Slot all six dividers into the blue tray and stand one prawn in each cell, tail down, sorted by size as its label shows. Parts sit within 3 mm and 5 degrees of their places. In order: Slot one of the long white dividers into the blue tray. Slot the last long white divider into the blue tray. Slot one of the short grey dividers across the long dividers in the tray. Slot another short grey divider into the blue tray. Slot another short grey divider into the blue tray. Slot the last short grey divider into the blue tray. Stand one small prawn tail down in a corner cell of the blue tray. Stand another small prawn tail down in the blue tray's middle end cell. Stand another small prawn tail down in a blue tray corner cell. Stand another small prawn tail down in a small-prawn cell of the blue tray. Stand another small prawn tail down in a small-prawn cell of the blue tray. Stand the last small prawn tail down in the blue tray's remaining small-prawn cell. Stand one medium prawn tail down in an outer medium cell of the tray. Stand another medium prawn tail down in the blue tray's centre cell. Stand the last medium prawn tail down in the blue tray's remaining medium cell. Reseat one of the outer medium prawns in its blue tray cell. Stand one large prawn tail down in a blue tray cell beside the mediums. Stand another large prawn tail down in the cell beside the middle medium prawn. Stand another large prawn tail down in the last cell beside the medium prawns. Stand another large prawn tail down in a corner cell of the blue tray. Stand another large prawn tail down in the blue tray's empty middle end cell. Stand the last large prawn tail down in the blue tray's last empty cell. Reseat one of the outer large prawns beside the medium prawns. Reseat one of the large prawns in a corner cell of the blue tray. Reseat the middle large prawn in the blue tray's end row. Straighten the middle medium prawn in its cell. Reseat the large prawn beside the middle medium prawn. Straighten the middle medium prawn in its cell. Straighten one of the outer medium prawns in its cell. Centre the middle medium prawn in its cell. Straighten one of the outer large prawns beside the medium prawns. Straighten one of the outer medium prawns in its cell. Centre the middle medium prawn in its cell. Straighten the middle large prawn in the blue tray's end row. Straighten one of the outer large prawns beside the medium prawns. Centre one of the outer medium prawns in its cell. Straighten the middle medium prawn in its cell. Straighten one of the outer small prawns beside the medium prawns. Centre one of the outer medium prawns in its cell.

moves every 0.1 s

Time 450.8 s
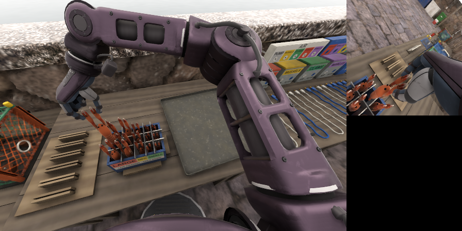C550 R444560301501600500417500445017t512519604i513559605m505538554r491535548l482535544e527525307 E499550

R499525500498500499500
R500533501498500499500
R500539500498500498500e499521506
R499540500498500498500e498521505
R499538500498500499500e499519504
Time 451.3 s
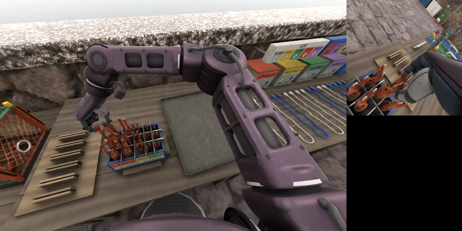C550 R444577301503600496417500445017t512519604i513559605m505538554r491535548l482535544e526534310 E499550

R499533500498500499500
R500524500
R500514499
R500506499
hold
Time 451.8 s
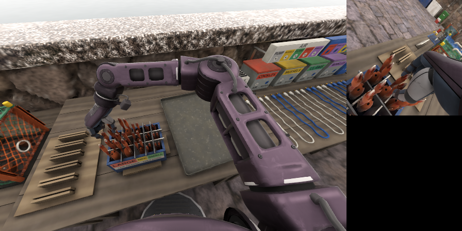C550 R444586301503600494417500445017t512519604i513559605m505538554r491535548l482535544e526540311 E499550

Rt502509498
hold
hold
R499500500
R498500500t500506499i500494499
